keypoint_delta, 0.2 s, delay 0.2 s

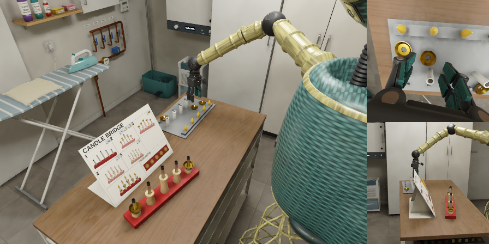R 63 842 1408, 1 100 1, -69 1 -73, 62. Base. Camera 947, -1 60 80, 100 1 0

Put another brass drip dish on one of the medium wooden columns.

R499551499
